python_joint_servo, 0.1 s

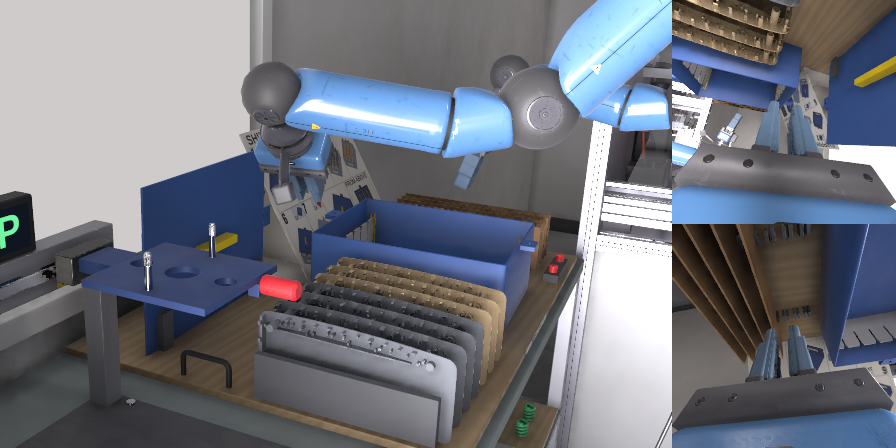R joints -14 24 76 1 -82 -3, 633 -69 182, 30 10 -95, -30 95 0, 16. L joints 39 35 62 45 -104 -94, 584 424 258, 31 -63 -71, 90 44 0, 16. Torso joints 825. Base. Camera -178 1218 549, 64 -71 -30, -74 -67 3
right.servo_j([-0.251, 0.422, 1.329, 0.020, -1.430, -0.054])
right.gripper.move(0.016)
left.servo_j([0.678, 0.611, 1.088, 0.788, -1.820, -1.643])
left.gripper.move(0.016)
torso.move(0.825)
base.move(0.000, 0.000, 0.000)

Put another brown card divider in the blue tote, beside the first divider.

right.servo_j([-0.208, 0.432, 1.199, 0.031, -1.313, -0.095])
left.servo_j([0.680, 0.612, 1.086, 0.788, -1.820, -1.644])
